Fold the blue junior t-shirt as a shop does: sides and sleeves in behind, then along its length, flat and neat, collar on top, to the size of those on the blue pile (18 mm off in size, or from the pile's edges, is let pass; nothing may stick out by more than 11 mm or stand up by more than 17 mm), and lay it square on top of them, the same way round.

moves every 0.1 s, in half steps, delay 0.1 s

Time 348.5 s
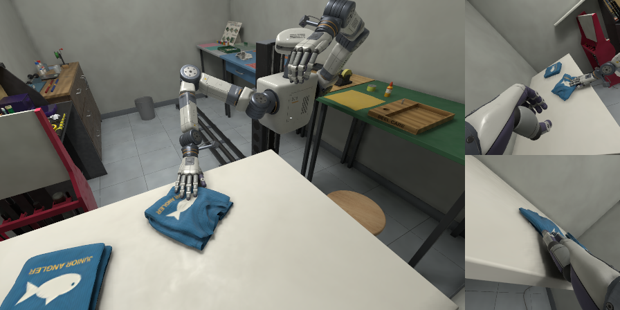C535 R453653399502590457511457410030t555604574i527644596m504653602r482645597l460623585e442578511 L544556422482597482573525563022t515472624i521434625m504435625r487433621l472432609e618541507

R486504508503462501500m501499502
R486504508502464499500
R489504504502464499500
R492502502502464499500i501497504r501499501
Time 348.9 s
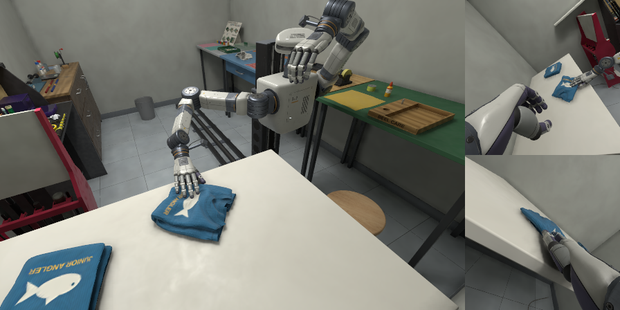C535 R450653401512590459532457415030t555604574i527644596m504654601r482645597l460623585e439606521 L544556422482597482573525563022t515472624i521434625m504435625r487433621l472432609e618541507

R494502501503464501500m501498502r501499502
R497502502503466501500
R498502501503468501500i501496504m501498502e494528464
R498502501503470501500
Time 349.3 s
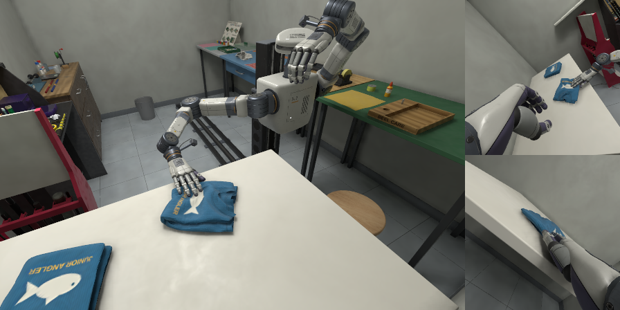C535 R449653402521590462549457424030t555604574i527644596m504654601r482645597l460623585e438618517 L544556422482597482573525563022t515472624i521434625m504435625r487433621l472432609e618541507

R501502502501474502500
R502502503502476503500m501498502
R504502507502478503500
R505502509504480503500m501498502
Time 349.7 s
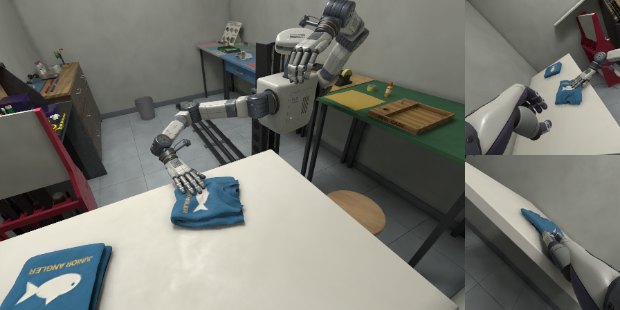C535 R450653402527590466561456433030t555604574i526643597m504653602r482645598l460623585e437622512 L544556422482597482573525563022t515472624i521434625m504435625r487433621l472432609e618541507

R508502514503486501500
R511502516
R511502515i502497504
hold
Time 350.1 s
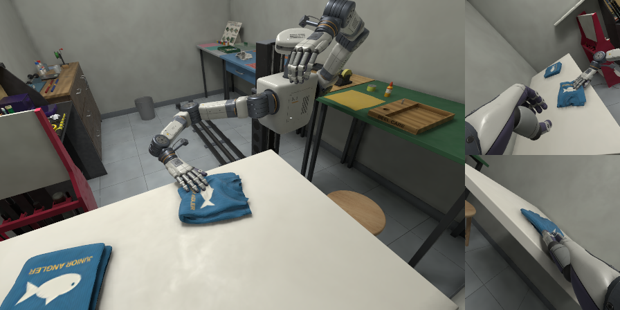C535 R451653405530590468565456438029t555604574i526643597m504653602r482645598l460623585e437622511 L544556422482597482573525563022t515472624i521434625m504435625r487433621l472432609e618541507

Rr500499501
hold
Rr500498500
R502502499502498503500
hold
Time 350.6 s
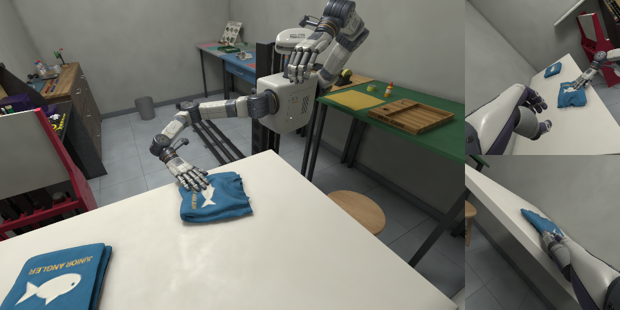C535 R451653406530590468565456438030t555604574i527644597m504653602r482644598l460623585e437622512 L544556422482597482573525563022t515472624i521434625m504435625r487433621l472432609e618541507

Rr500498502
Rm501499502r501498503
hold
hold
Ri501496503r500499502
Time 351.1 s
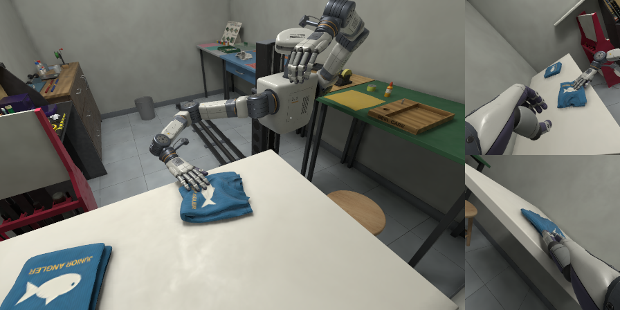C535 R451653406530590468566457438030t555604574i527644597m505654602r483644598l460623585e437622512 L544556422482597482573525563022t515472624i521434625m504435625r487433621l472432609e618541507

Rr500500501
hold
hold
Rm500498502r500500501
Ri501497504
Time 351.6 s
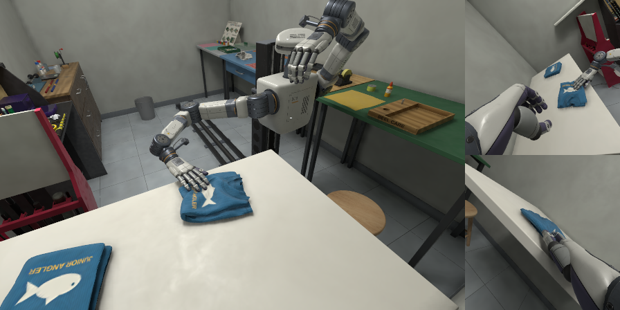C535 R452653406530590468566457438029t555604574i527643597m505653602r483644598l460623585e437622512 L544556422482597482573525563022t515472624i521434625m504435625r487433621l472432609e618541507

hold
Ri501497504m500499501r500499501
Rr500499500
hold
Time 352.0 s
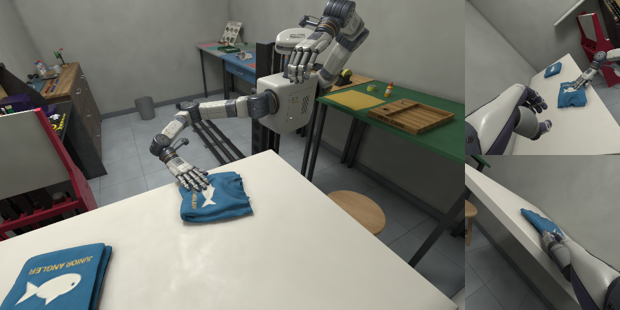C535 R452653406530590468566457438030t555604574i527643597m504653602r482645598l460623585e437622512 L544556422482597482573525563022t515472624i521434625m504435625r487433621l472432609e618541507

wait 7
Rm500498502
hold
hold
Rr500499502
hold
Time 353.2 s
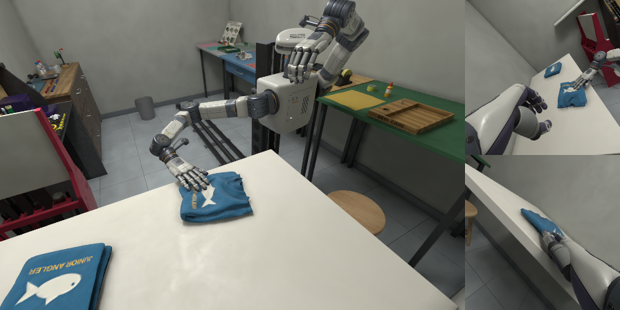C535 R452653406530590468566457438030t555604574i527643597m504653602r482645597l460623585e437622512 L544556422482597482573525563022t515472624i521434625m504435625r487433621l472432609e618541507

hold
hold
R500490500504502503500
R499476498504506503500
R501462497504510503500e499472510
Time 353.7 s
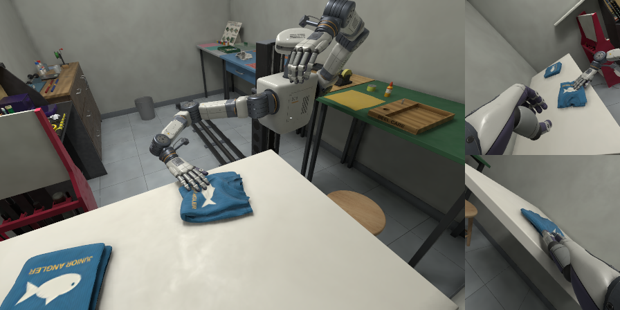C535 R451653406530590469566457438029t555604574i527643597m504653602r482645598l460623585e437621512 L544556422482597482573525563022t515472624i521434625m504435625r487433621l472432609e618541507

R500452496504512503500i501499502m500499500r500500499e499470510
R498446492504514503500i500501499m500501499e498470505
R496442489504514503500i499502497m500502498r500501499
R495440482503516501500i499503497
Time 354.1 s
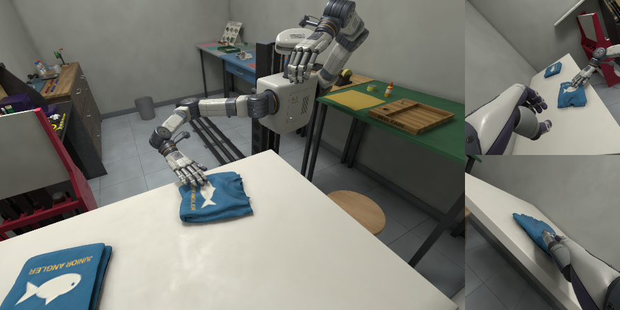C535 R451645405526591469562460432028t555604574i528642599m504652603r482644598l460623585e437616513 L544556422482597482573525563022t515472624i521434625m504435625r487433621l472432609e618541507

R494440481503518501500i499503496
R491438475504518503500
R489438472505518502500i500501498
R485442465505518502500i500500499e498456476
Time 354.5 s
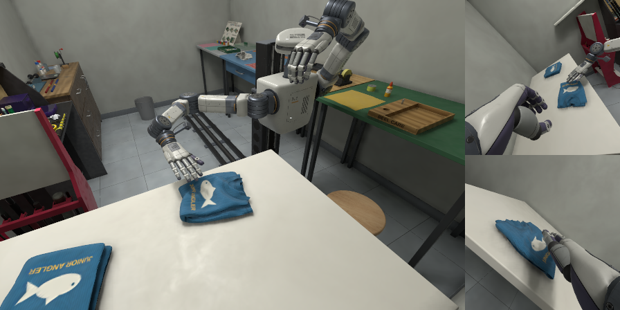C535 R450634402521592469554462425030t555604574i527643597m504653602r482645598l460623585e437608513 L544556422482597482573525563022t515472624i521434625m504435625r487433621l472432609e618541507

R483446461503518501500
R482452455504518503500
R484456454504516503500
R483464450504516503500
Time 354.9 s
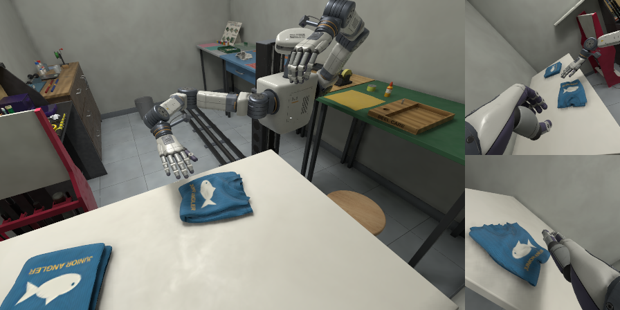C535 R446624395517594469545465418030t555604574i527643597m504653602r482645598l460623585e436599507 L544556422482597482573525563022t515472624i521434625m504435625r487433621l472432609e618541507

R482470451503516501500
R483476452503516501500
R485480456503514501500
R488486461503512501500
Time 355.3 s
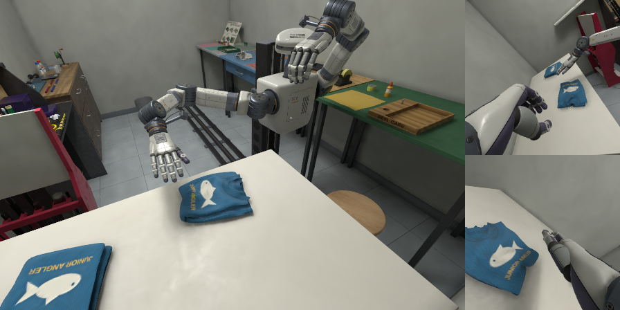C535 R443617385513595470537467413030t555604574i527643596m504653602r482645598l460623585e437592499 L544556422482597482573525563022t515472624i521434625m504435625r487433621l472432609e618541507

R488492466501510502500
R492496477501506502500
hold
hold
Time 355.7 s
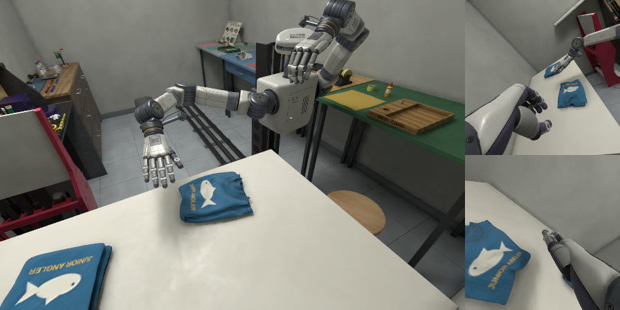C535 R441615379510595471531469410030t555604574i527643596m504653602r482645598l460623585e437589493 L544556422482597482573525563022t515472624i521434625m504435625r487433621l472432609e618541507

hold
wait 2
Rt503498501i500499502
Rt519481512i498491511m500493507r500498502
Rt521452530i496481518m500479516r502490509l502497504
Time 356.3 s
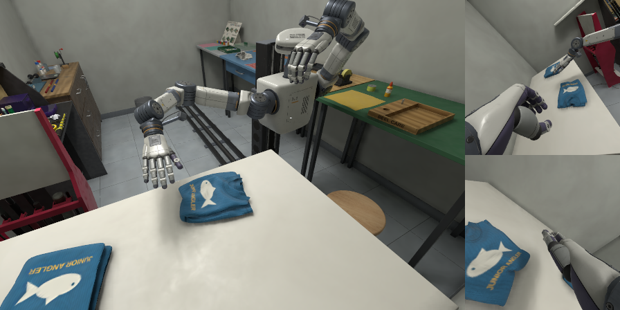C535 R441615379510595471531469410030t556604574i527643597m504653602r482645598l460623585e437589493 L544556422482597482573525563022t515472624i521434625m504435625r487433621l472432609e618541507

Rt500424545i495472522m499470520r503480515l505494507
Rt457409540i496473517m500461516r504473518l509488512
Rt442427522i498480510r503478513l509487512
Rt457457505m500484503r502485507l506491508
